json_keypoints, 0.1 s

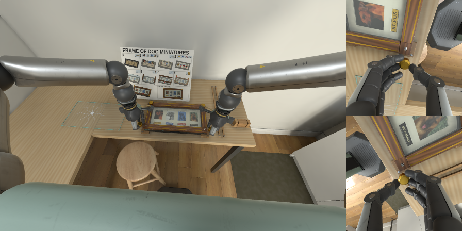R 467 -171 69, 2 0 -100, 93 -36 2, 17, tips 0 -18 145, 23 10 145, 0 16 147, -23 8 145. L 474 212 69, 3 0 -100, -99 -11 -3, 18, tips 0 19 145, 23 -10 146, 0 -17 146, -23 -9 146. Base. Head 4 54. Camera 128 5 645, 58 4 -82, 7 -100 0
{"right": {"points": [463.7, -171.2, 188.9, 449.3, -163.9, 68.6, 483.9, -177.3, 69.4], "thumb": [0.0, -18.4, 144.8], "index": [23.0, 10.2, 145.4], "middle": [0.0, 16.5, 147.1], "ring": [-23.0, 8.3, 144.6]}, "left": {"points": [470.0, 212.6, 189.3, 454.6, 210.4, 68.8, 492.4, 214.4, 69.9], "thumb": [0.0, 18.9, 144.7], "index": [23.0, -10.0, 145.8], "middle": [0.0, -16.8, 146.1], "ring": [-23.0, -9.4, 145.6]}, "base": [0.0, 0.0, 0.000], "head": [0.070, 0.951]}

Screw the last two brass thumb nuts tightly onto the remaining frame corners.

{"right": {"points": [466.1, -163.9, 188.3, 458.7, -159.4, 68.1, 479.2, -167.4, 68.5], "thumb": [0.0, -10.2, 142.2], "index": [23.0, 7.6, 144.5], "middle": [0.0, 4.5, 143.1], "ring": [-23.0, 7.3, 144.6]}, "left": {"points": [471.4, 204.7, 188.6, 463.7, 203.4, 68.3, 486.1, 205.8, 68.9], "thumb": [0.0, 13.0, 142.7], "index": [23.0, -8.1, 145.1], "middle": [0.0, -10.8, 144.1], "ring": [-23.0, -9.9, 145.1]}, "head": [0.068, 0.950]}
